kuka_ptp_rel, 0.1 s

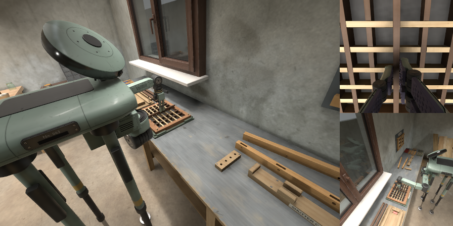R joints -102 100 83 104 78 95 -4, 548 368 69, 0 0 -100, 1 -100 0, 9. Torso joints 564. Base. Camera 89 -610 672, 41 75 -52, 84 -53 -12

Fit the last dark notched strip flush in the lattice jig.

PTP_REL {A1 -0.06, A2 -0.16, A3 0.19, A4 0.07, A5 0.20, A6 -0.16, A7 0.05}
GRIP(0.2)
